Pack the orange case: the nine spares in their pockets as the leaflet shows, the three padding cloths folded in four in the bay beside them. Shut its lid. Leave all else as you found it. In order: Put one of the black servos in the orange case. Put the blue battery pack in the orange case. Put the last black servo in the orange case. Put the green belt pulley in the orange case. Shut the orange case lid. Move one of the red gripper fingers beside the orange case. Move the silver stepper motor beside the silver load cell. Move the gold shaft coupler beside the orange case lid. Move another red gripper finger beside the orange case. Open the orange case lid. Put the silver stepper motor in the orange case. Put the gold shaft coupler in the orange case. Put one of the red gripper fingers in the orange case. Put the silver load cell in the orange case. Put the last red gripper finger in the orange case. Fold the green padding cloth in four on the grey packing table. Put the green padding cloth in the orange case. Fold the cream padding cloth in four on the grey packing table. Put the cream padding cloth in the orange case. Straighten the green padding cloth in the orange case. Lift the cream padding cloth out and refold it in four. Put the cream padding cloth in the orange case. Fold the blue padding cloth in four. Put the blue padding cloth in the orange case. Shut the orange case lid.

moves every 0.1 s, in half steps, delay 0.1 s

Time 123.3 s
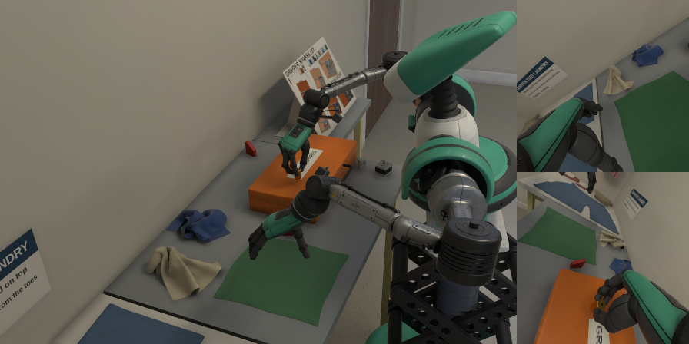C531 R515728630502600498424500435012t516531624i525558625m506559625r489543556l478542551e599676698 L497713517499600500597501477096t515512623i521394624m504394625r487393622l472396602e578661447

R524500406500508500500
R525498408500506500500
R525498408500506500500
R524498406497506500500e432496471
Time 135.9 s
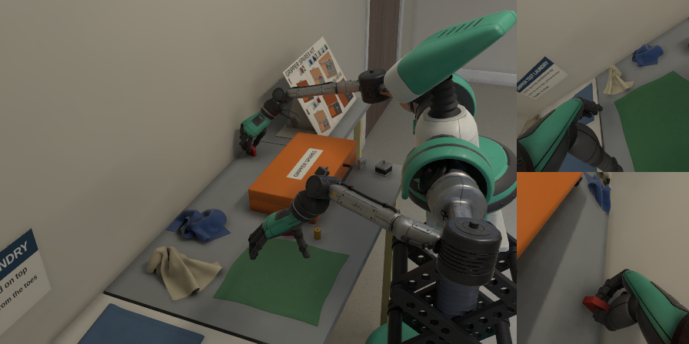C531 R477752716474592530425501433012t515532625i524559626m507560626r490540566l479539560e581687691 L497712517499600500597501477096t515512623i521394624m504394625r487393622l472396602e578661447

Rt500503499i500497499m500499499
Rt501510497i499496498m500498498r500500499l500500499
Rt502516495i499495498m499496498r500500497l500500497
Rt502518494i498492497m499493497l501500497
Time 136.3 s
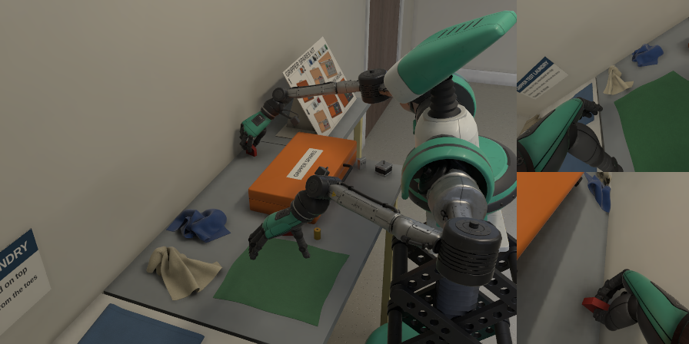C531 R477752716474592530425501433010t515532625i524557626m507559625r490540566l479539559e581687691 L497713517499600500597501477096t515512623i521394624m504394625r487393622l472396602e578661447

Rt502516495r500500497
Ri498491496r500500497l501501497
hold
Rr500500497
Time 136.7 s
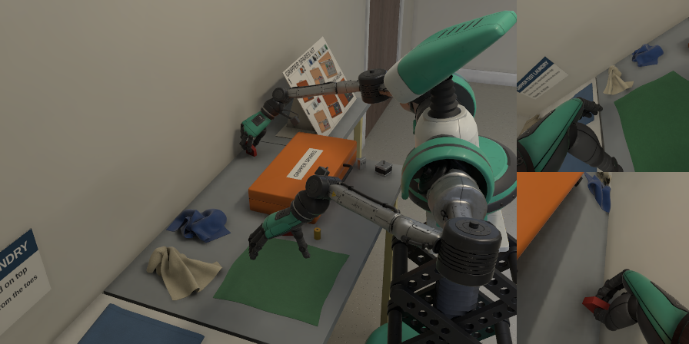C531 R477752716474592530425501433009t515533624i524557626m506558625r490540562l479540555e581687691 L497712517499600500597501477096t515512623i521394624m504394625r487393622l472396602e578661447

Ri498491497r500501497l500500498
hold
Rr500501497l500500498
hold
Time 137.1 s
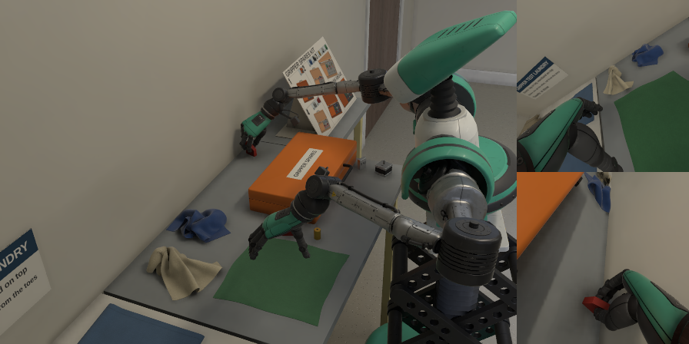C531 R477752716474592530425501433009t515533624i524557626m506558625r490540559l479540553e581687691 L497712517499600500597501477096t515512623i521394624m504394625r487393622l472396602e578661447

R500498500
R502492499r500501499l500501499
R503482498
R506468495
R508454494r499501499l500501499
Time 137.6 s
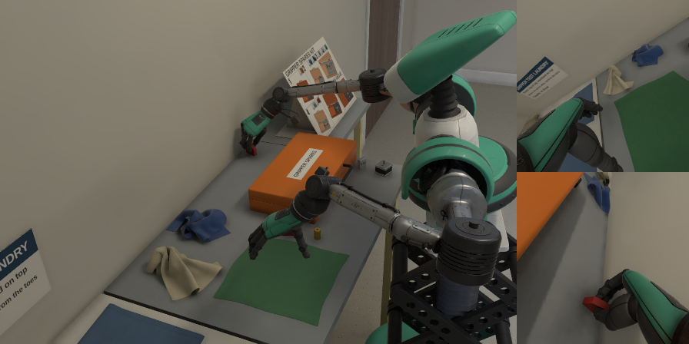C531 R477750716474592530425501433009t515533624i524557626m506558625r490541557l478541552e581686691 L497713517499600500597501477096t515512623i521394624m504394625r487393622l472396602e578661447

R512440493
R513434490
R513432487e525466513
R513436480
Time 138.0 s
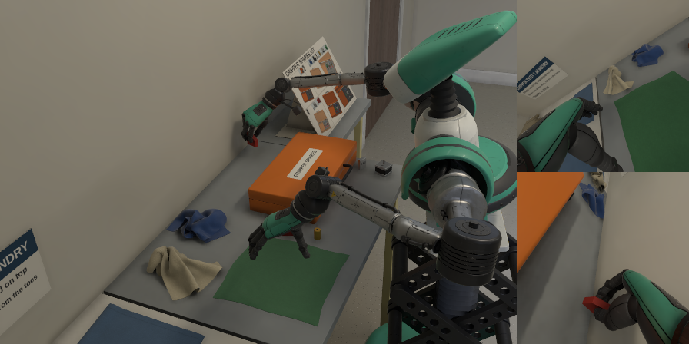C531 R479739715474592530425500434009t515533624i524557626m506558625r490542556l478542551e586682694 L497712517499600500597501477096t515512623i521394624m504394625r487393622l472396602e578661447

R511448469500498500500
R511462451
R509478433500496500500
R508488418499496498500
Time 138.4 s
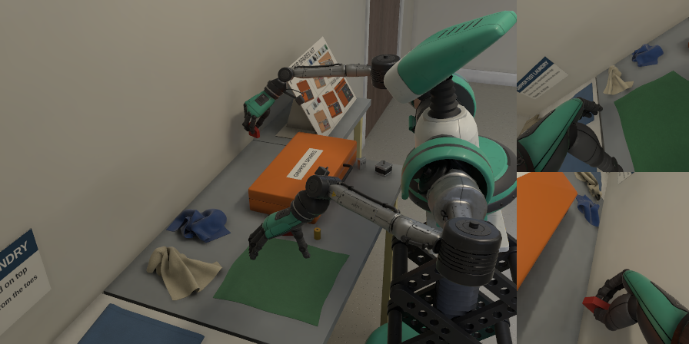C531 R481729708473592530426500433009t515533624i524557626m506558625r490542556l478542551e591677696 L497713517499600500597501477096t515512623i521394624m504394625r487393622l472396602e578661447

R506496410499496498500
R506498407499496498500
R508500405497494500500
R507500404498494501500e497492500
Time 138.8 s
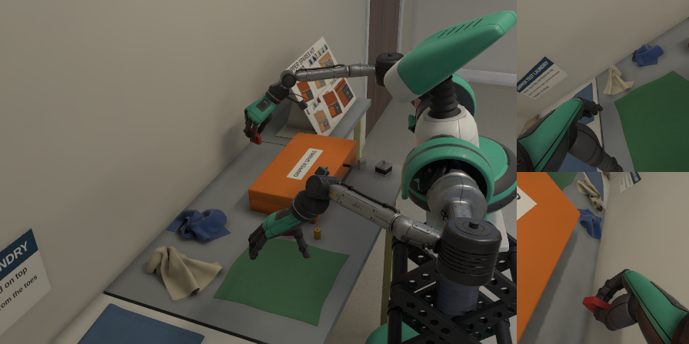C531 R482727691473592529428501431009t515533624i524557626m506558625r490542556l478542551e594676697 L497713517499600500597501477096t515512623i521394624m504394625r487393622l472396602e578661447

R506502407500494500500e490490497
R505500405499494498500
R508500405
R508500405497496500500
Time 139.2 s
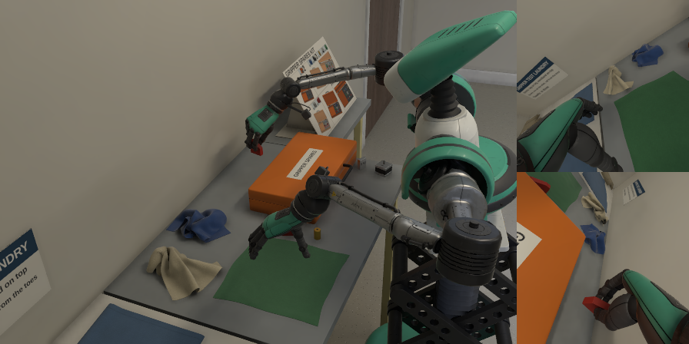C531 R483727672472592527430500428009t515533624i524557626m506558625r490542556l478542551e593675696 L497712517499600500597501477096t515512623i521394624m504394625r487393622l472396602e578661447

R508500405497494500500
R506500407497494500500
R507500404500494500500e469492489
R506500407500496500500
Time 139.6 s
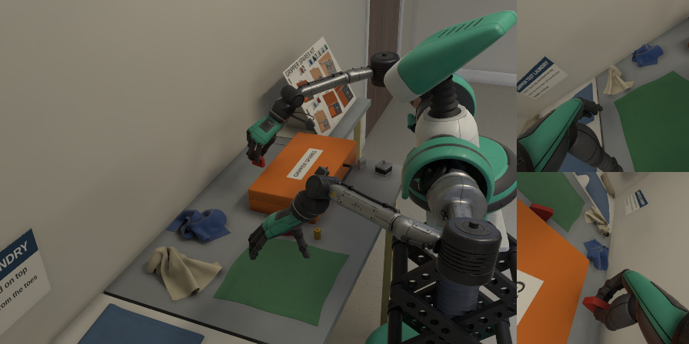C531 R484728653472593525433499426009t515533624i524557626m506558625r490542556l478542551e588675695 L497712517499600500597501477096t515512623i521394624m504394625r487393622l472396602e578661447

R508500405500496500500
R506500407497494500500
R508500405497494500500
R508500405497494500500e454496473
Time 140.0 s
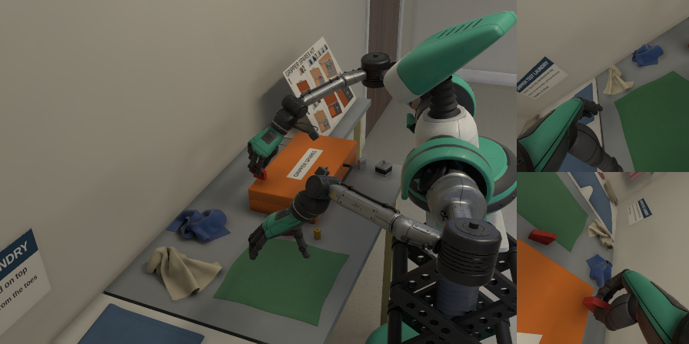C531 R485728634471593524435499424009t515533624i524557626m506558625r490542556l478542551e581674692 L497712517499600500597501477096t515512623i521394624m504394625r487393622l472396602e578661447

R508500405e451494469
R506500410500496500500
R505510418500496500500
R503518432498496501500
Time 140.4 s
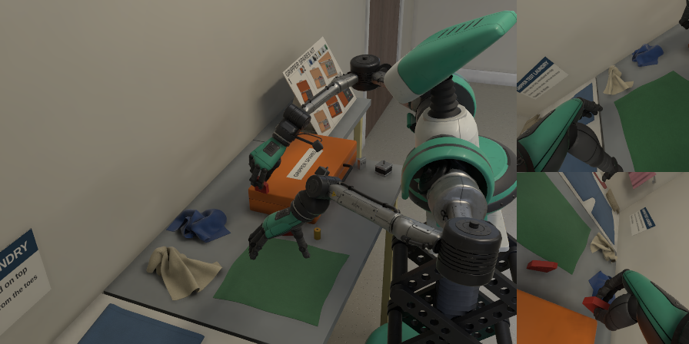C531 R487728615471593522438499422009t515533624i524557626m506558625r490542556l478542551e571673686 L497713517499600500597501477096t515512623i521394624m504394625r487393622l472396602e578661447

R503534452
R502546470500498500500
R502560486500498500500
R500566497e495526494
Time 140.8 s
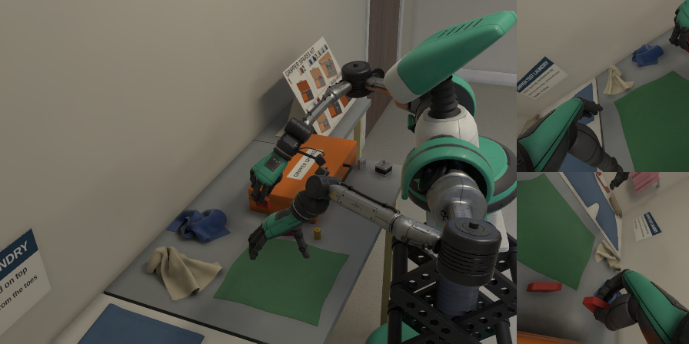C531 R487734604470593521439499421009t515533624i524557626m506558625r490542556l478542551e565677681 L497712517499600500597501477096t515512623i521394624m504394625r487393622l472396602e578661447

R500562500
R498552501
R500538500
R501526502
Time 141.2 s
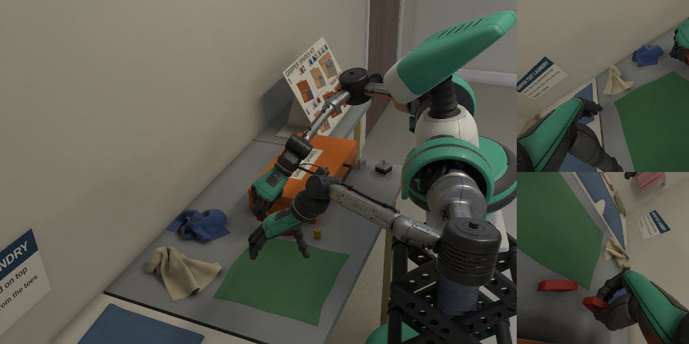C531 R487747603470593521440499420009t515533624i524557626m506558625r490542556l478542551e564682680 L497713517499600500597501477096t515512623i521394624m504394625r487393622l472396602e578661447

hold
R500504500
hold
hold
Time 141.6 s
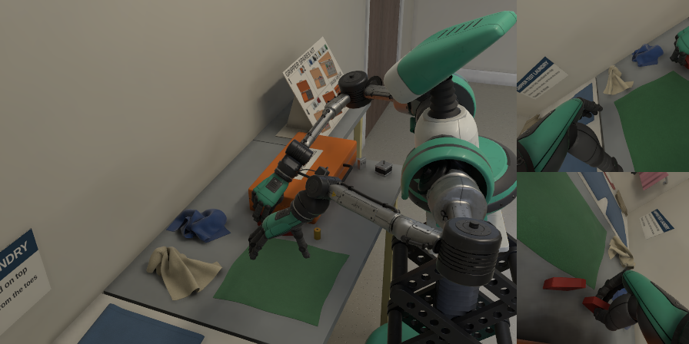C531 R487750603470593521440499420009t515533624i524557626m506558625r490542556l478542551e564684679 L497712517499600500597501477096t515512623i521394624m504394625r487393622l472396602e578661447

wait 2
R500502500
R500506500
R501510502
R503508500
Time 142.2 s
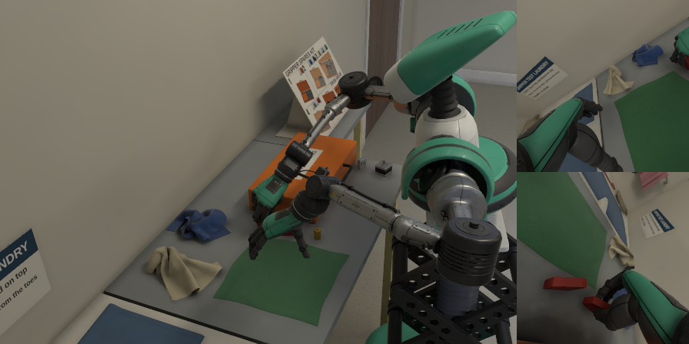C531 R487751603470593521440499420009t515533624i524557626m506558625r490542556l478542551e564684679 L497713517499600500597501477096t515512623i521394624m504394625r487393622l472396602e578661447

R501508502
R500506500499500498500
R500498500500500500500
hold
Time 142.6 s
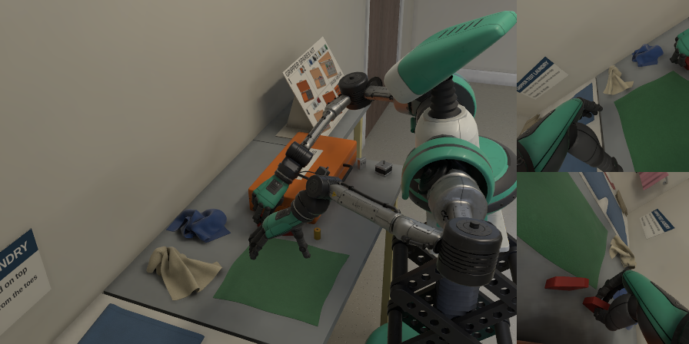C531 R487752603470593521440498420009t514533624i524557626m506558625r490542556l478542551e564685679 L497712517499600500597501477096t515512623i521394624m504394625r487393622l472396602e578661447

R500500500
hold
hold
hold
Rt502512497i499493498m500495498r500501500
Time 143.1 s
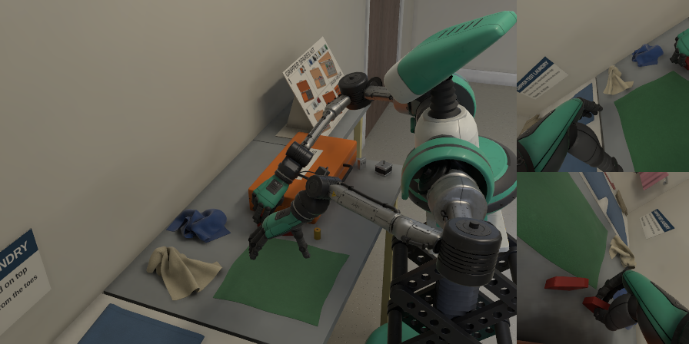C531 R487752603470593521440498420009t515533624i524557626m506558625r490542556l478542551e564685679 L497712517499600500597501477096t515512623i521394624m504394625r487393622l472396602e578661447

R500500500499500498500t501504499i500498499m500498499
Rt500499500i500501500m500501500r500499500
Rt500499500i500502500r500499500
Rt500498500i500502500m500502500
Rt500498500i500502500m500503500
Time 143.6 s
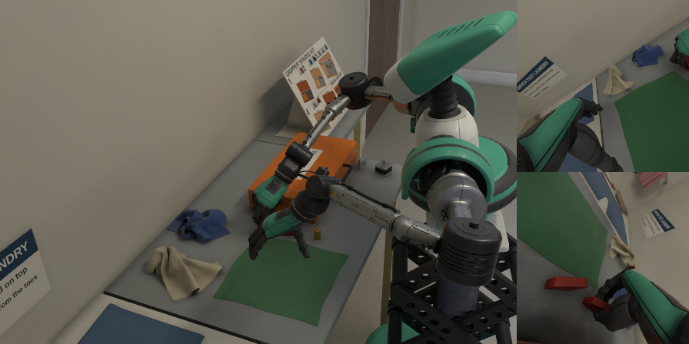C531 R487752603470593520440498420013t515531625i524559626m506559625r490542556l478542551e564685679 L497712517499600500597501477096t515512623i521394624m504394625r487393622l472396602e578661447

Rt500495500i500507500m500506500r500500501l500499501
Rt500494500i500509500m500508500r500498503
Rr500499506l500499504
Rt501498500r500499504l501499503
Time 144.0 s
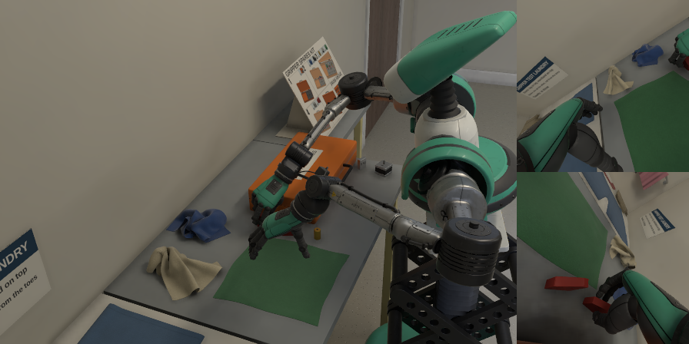C531 R487752603470593520440498420025t514526625i524566626m506566625r490541558l478541552e564685679 L497712517499600500597501477096t515512623i521394624m504394625r487393622l472396602e578661447

Rr500500503l501499506
Rr500500502
Rr500500502l501499504
Rr500500502l500500502
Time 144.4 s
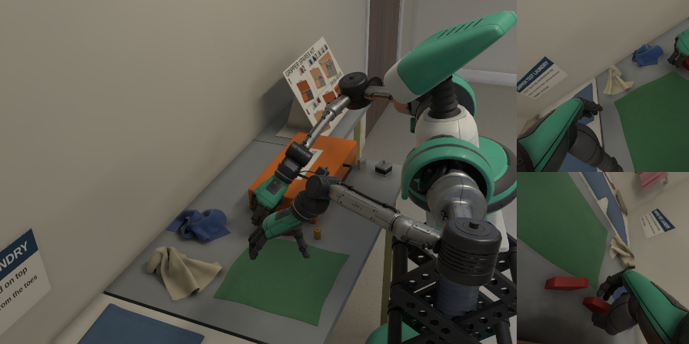C531 R487752603470593520440498420028t515525625i524568626m506568625r490540563l479539558e564685679 L497712517499600500597501477096t515512623i521394624m504394625r487393622l472396602e578661447

Rr500500502
Rr500500502l500500501
Rr500500502
hold
R500496500
R503488500
R503476500
R504462499
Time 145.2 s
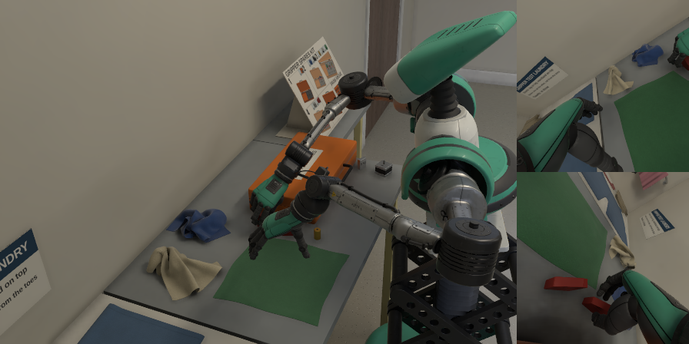C531 R487751603470593520440498420028t515525625i524568626m506568625r490540566l478539560e564685679 L497713517499600500597501477096t515512623i521394624m504394625r487393622l472396602e578661447

R504450499500502500500
R507444502500504500500
R509448508497508500500t500502499i500498499
R511456517492514499500t500507498i499496499m500498499r500500499l501500499
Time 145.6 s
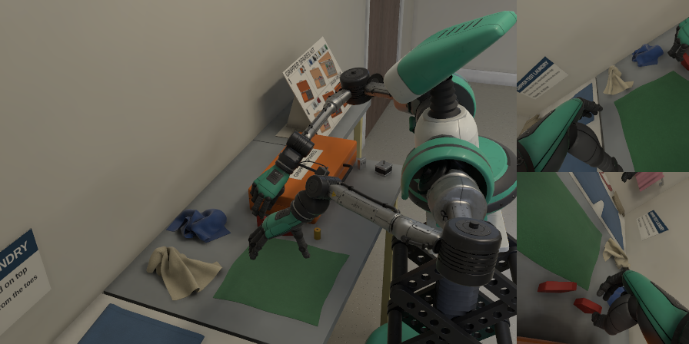C531 R488742603470593521439498421028t515525625i524568626m506568625r490540566l478539560e565681681 L497713517499600500597501477096t515512623i521394624m504394625r487393622l472396602e578661447

R512466526488520497500t500503500i500497500m500498500r500500501l501500500
R514476535485524497500t500502500i500499500m500499500r500500501
R516482538483528498500t500505499i500497499m500497499r500500499l500500499e536494528
R519484541483528498500t500500501i500499500m500498500r500501500l500500501
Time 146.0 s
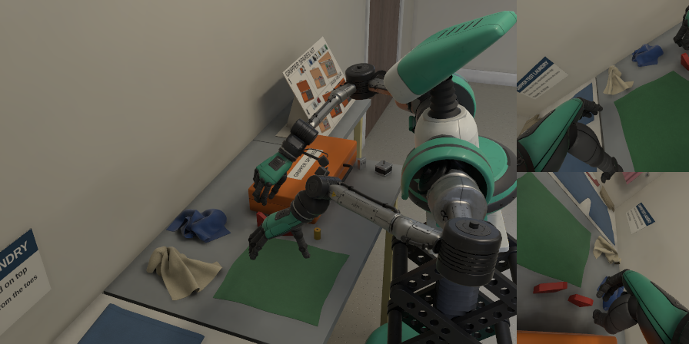C531 R491735608474595517429493430022t515529624i524565625m506567625r490540566l479539559e570679685 L497713517499600500597501477096t515512623i521394624m504394625r487393622l472396602e578661447

R518484539483528498500t500502500i500498500m500499500r500500499l499500500
R516484541485530497500t500506499i500497500m500497500r500500498l500500498
R516484541485530497500t500498500i500501500m500500501r500500501l501500500
R516484541483530498500r500500501l501500501
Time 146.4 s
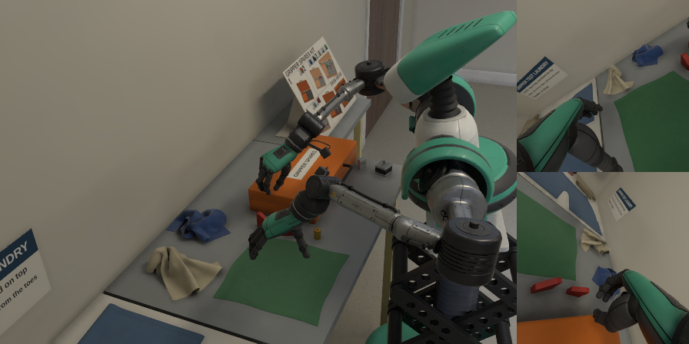C531 R494732616478597511416487447017t515532624i524563625m506565625r490540565l478539559e578679690 L497712517499600500597501477096t515512623i521394624m504394625r487393622l472396602e578661447

R519486541482530496500
R519486541483530498500
R516486538485526497500
R516486533486524498500
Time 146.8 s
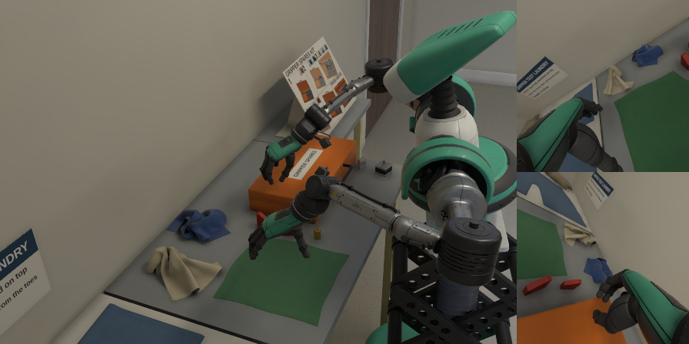C531 R498729624481598503407483468021t515529624i524565625m506565626r490540566l479539560e586679694 L497712517499600500597501477096t515512623i521394624m504394625r487393622l472396602e578661447

R511490527489520499500
R509494518493514498500
R503496510496508498500
R501496504
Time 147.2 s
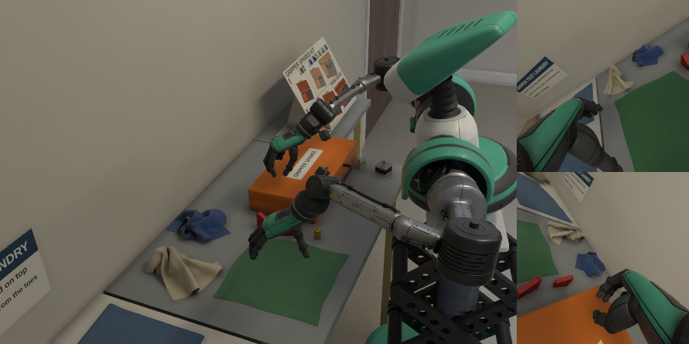C531 R501727629482598498403482482021t515529624i524565625m506565626r490540566l479539560e592679696 L497712517499600500597501477096t515512623i521394624m504394625r487393622l472396602e578661447

hold
hold
hold
R502494499 L500494500
R502480499e505502496 L502480499e503480500
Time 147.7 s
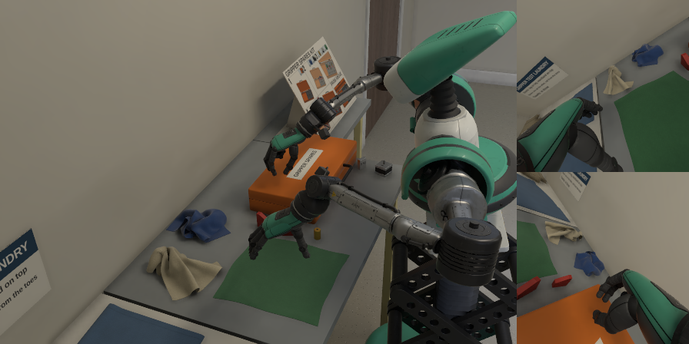C531 R501726630483598497403483484021t515529624i524565625m506565626r490540566l479539560e593679696 L497712517499600500597501477096t515512623i521394624m504394625r487393622l472396602e578661447

R502460499e510500493 L502460499501500502500e504464499
R501444502501500502500e511492489 L502444499e503454498
R503442500e509488488 L503442500e498460497
R500444500e509486488 L503444500e496464498
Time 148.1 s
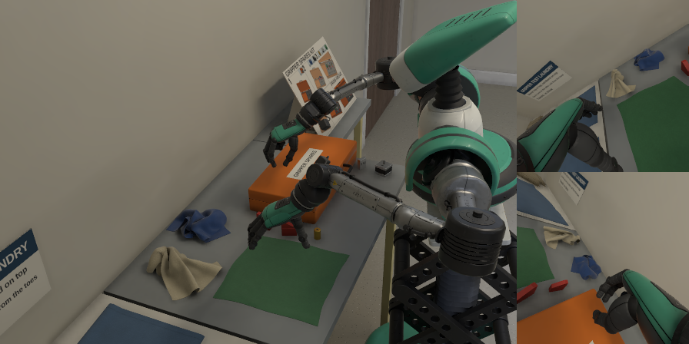C531 R501717630482598498403482484021t515529624i524565625m506565626r490540566l479539560e594678695 L497704517499600501597502477096t515512623i521394624m504394625r487393622l472396602e578655447

R497452500e506484488 L500450500e496468498
R498458501e507484487 L497456500e494468499
R500466500e509488485 L497466500e494470499
R500480500499500498500e507504487 L500480500499500498500e494476499
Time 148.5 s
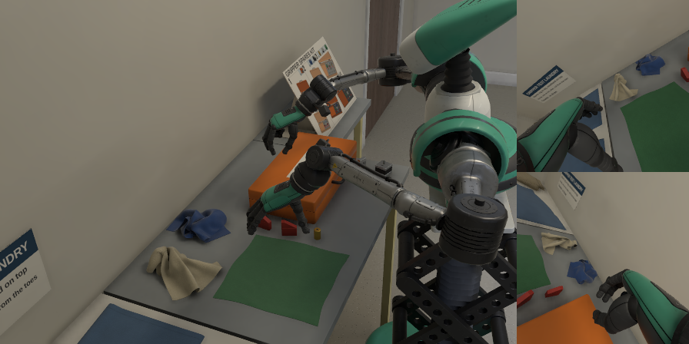C531 R501707630482598498403482484021t515529624i524565625m506565626r490540566l479539560e595675693 L497694517499600500597501477096t515512623i521394624m504394625r487393622l472396602e578649446

R500496500e504514489 L500496500
Re502516496
hold
hold
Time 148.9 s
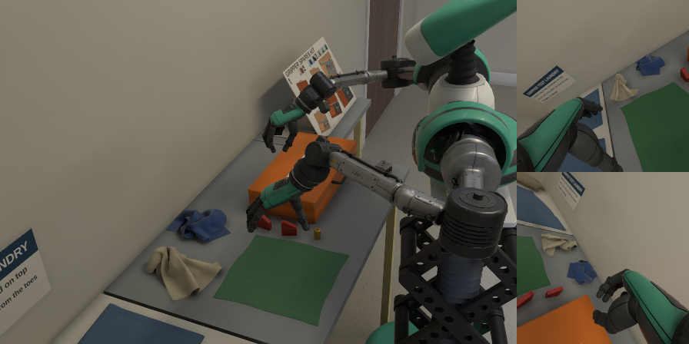C531 R501707630483599497403483484021t515529624i524565625m506565626r490540566l479539560e596676690 L497693517500600500597500477096t515512623i521394624m504394625r487393622l472396602e577645446

hold
B499500499
B494501489
L501498502 B484502472
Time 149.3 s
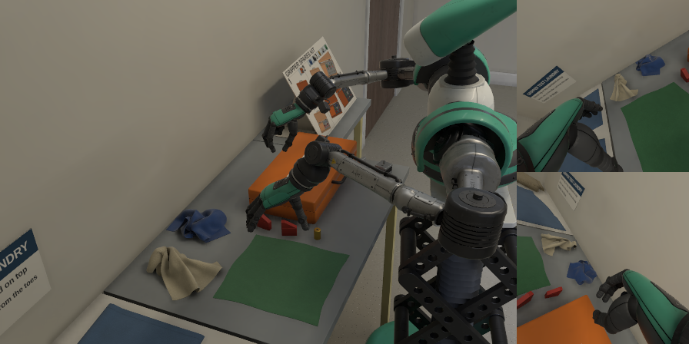C531 R501706630483599497403483484021t515529624i524565625m506565626r490540566l479539560e596677690 L497693517500600500597500477096t515512623i521394624m504394625r487393622l472396602e577646446

B474503454
B468504443
B467505441
B470504448
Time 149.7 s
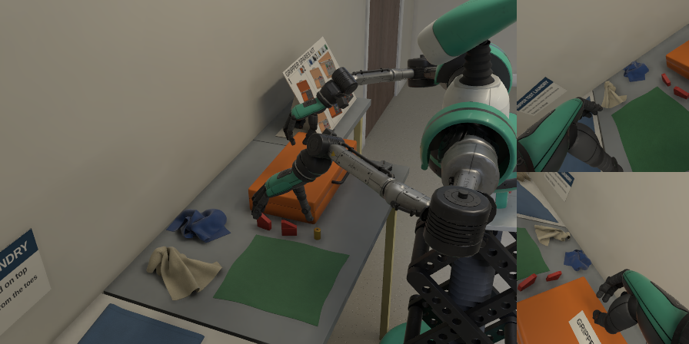C531 R520706640483599499402483497021t515529624i524565625m506565626r490540566l479539560e618677689 L502692530499600500593500464096t515512623i521394624m504394625r487393622l472396602e572646448

B479503463
hold
hold
hold
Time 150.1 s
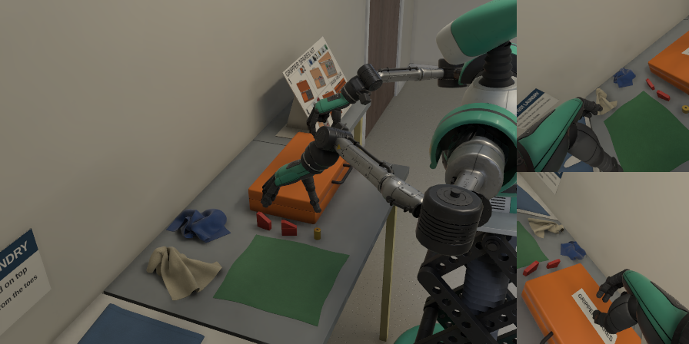C531 R534706645482598501402482505021t515529624i524565625m506565626r490540566l479539560e640677684 L506692536499600500590501457096t515512623i521394624m504394625r487393622l472396602e567646450

hold
hold
hold
hold
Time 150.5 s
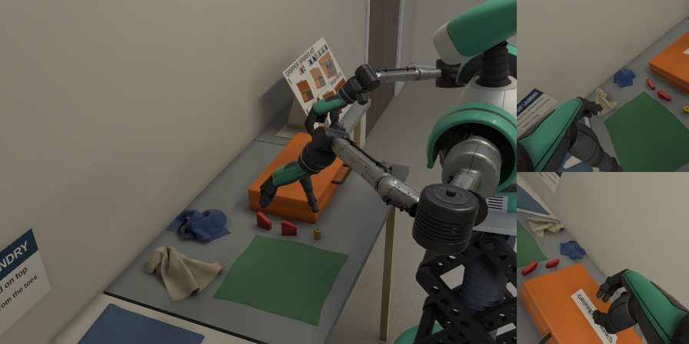C531 R533706646483599501402483505021t515529624i524565625m506565626r490540566l479539560e639677684 L505692537499600500590500457096t515512623i521394624m504394625r487393622l472396602e567646450

hold
hold
hold
R503500500
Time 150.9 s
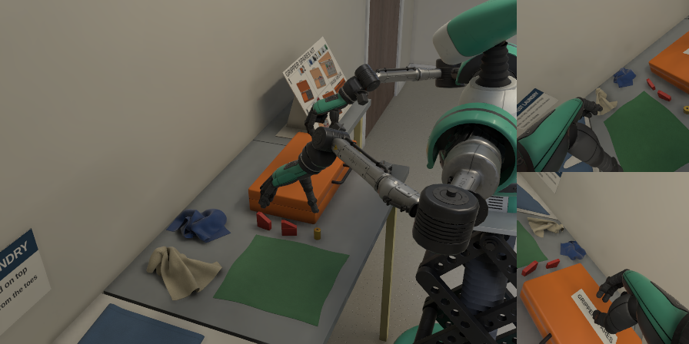C531 R533706646483599501402483505021t515529624i524565625m506565626r490540566l479539560e639677684 L505693537500600500590500457096t515512623i521394624m504394625r487393622l472396602e567646450

R508502499500502503500
R514508499502504507500
R524514499503508513500
R534522500504512517500
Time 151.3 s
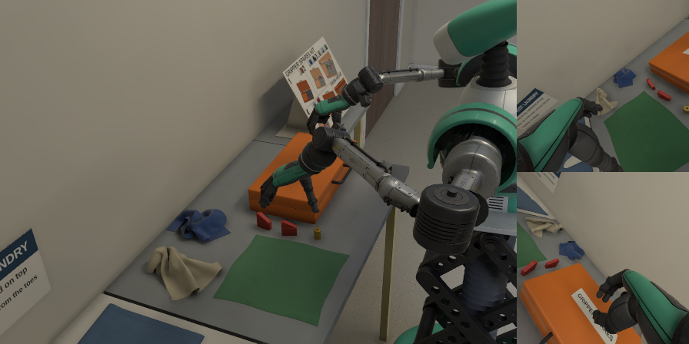C531 R535707645480598502402480507021t515529624i524565625m506565626r490540566l479539560e641677685 L505693537499600500590500457096t515512623i521394624m504394625r487393622l472396602e567646450

R545528499505516522500
R554534498507518526500
R558536496507520526500
R555536497507520526500
